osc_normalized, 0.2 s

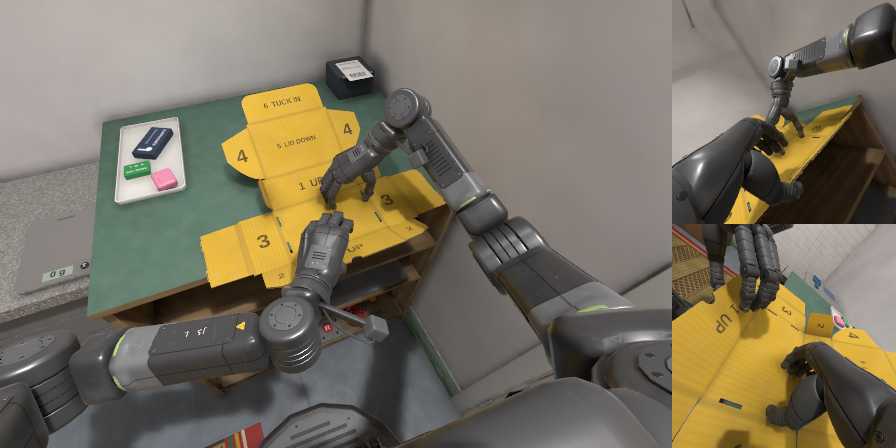R 526 -220 857, 1 1 -100, 6 100 1, 59, tips 16 11 124, 20 86 125, 4 84 125, -13 86 122, -28 88 110. L 390 -156 890, 47 -39 -79, -70 37 -61, 56, tips 17 -10 124, 21 -80 125, 4 -80 125, -12 -81 122, -28 -83 109. Base. Head -19 49. Camera 92 -33 1368, 58 -21 -79, -32 -95 1

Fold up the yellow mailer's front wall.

[0.000, 0.000, 0.000, 0.000, 0.000, 0.000, -0.15, 0.002, 0.012, -0.001, -0.002, -0.024, -0.002, -0.001, -0.036, -0.002, 0.000, -0.067, -0.006, -0.001, -0.069, -0.001, 0.076, 0.021, 0.062, 0.028, 0.186, -0.038, 0.18, -0.002, -0.006, 0.000, 0.000, 0.000, 0.000, 0.000, 0.000, 0.000, 0.000, 0.000, 0.000, 0.000, 0.000, 0.000, 0.000, 0.000, 0.000, 0.000, 0.000]
